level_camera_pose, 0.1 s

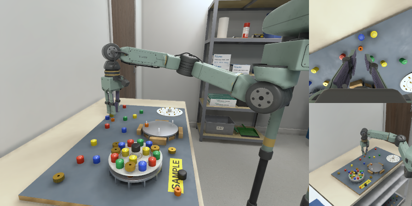R -177 239 694, 1 100 0, 51 0 86, 24. Base. Camera 315, 1 28 96, 100 -2 0
R456560423501600500551500586024 B500500500

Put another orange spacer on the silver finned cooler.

R453563425499600500551500586024
